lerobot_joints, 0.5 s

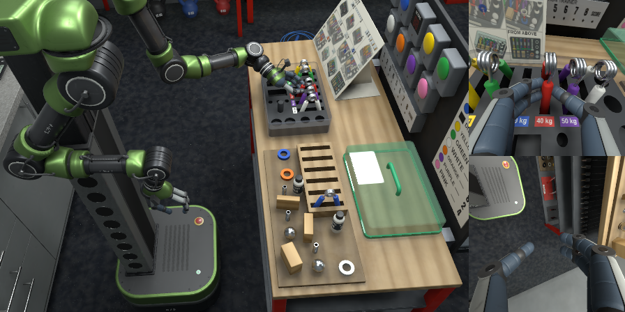R joints 3 -50 138 0 -108 0, 171 -225 957, 35 -2 -94, 94 -4 35, 40, tips 0 -29 145, 12 28 146, -12 28 146. L joints 25 7 75 68 -71 22, 641 315 938, 84 -5 -53, -5 -100 2, 11, tips 0 15 144, 12 -13 147, -12 -13 146. Torso joints 768. Base. Camera 390 -930 2077, -2 63 -78, 100 -4 -6
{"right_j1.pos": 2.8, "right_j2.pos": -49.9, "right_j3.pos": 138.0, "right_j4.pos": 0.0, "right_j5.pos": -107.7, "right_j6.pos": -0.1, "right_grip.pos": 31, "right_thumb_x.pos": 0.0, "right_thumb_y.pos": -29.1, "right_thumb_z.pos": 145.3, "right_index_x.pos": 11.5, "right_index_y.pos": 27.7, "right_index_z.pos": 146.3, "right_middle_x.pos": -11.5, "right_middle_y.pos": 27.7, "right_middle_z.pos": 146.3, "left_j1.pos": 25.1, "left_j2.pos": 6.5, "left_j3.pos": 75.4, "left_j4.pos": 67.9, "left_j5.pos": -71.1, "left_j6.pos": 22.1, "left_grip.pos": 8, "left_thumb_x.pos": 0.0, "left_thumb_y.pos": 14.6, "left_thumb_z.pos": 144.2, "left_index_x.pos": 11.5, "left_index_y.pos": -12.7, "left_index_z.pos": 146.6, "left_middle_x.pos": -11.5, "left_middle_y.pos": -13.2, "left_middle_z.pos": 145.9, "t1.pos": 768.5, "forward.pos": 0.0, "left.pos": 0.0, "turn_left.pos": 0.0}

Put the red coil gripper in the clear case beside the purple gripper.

{"right_j1.pos": 2.8, "right_j2.pos": -49.9, "right_j3.pos": 138.0, "right_j4.pos": 0.0, "right_j5.pos": -107.7, "right_j6.pos": -0.2, "right_grip.pos": 32, "right_thumb_x.pos": 0.0, "right_thumb_y.pos": -28.9, "right_thumb_z.pos": 144.9, "right_index_x.pos": 11.5, "right_index_y.pos": 28.0, "right_index_z.pos": 146.4, "right_middle_x.pos": -11.5, "right_middle_y.pos": 28.0, "right_middle_z.pos": 146.4, "left_j1.pos": 25.1, "left_j2.pos": 6.7, "left_j3.pos": 74.3, "left_j4.pos": 68.2, "left_j5.pos": -70.7, "left_j6.pos": 21.1, "left_grip.pos": 0, "left_thumb_x.pos": 0.0, "left_thumb_y.pos": 9.6, "left_thumb_z.pos": 142.2, "left_index_x.pos": 11.5, "left_index_y.pos": -7.7, "left_index_z.pos": 144.6, "left_middle_x.pos": -11.5, "left_middle_y.pos": -8.7, "left_middle_z.pos": 144.4, "t1.pos": 768.5, "forward.pos": 0.0, "left.pos": -0.2, "turn_left.pos": 0.0}
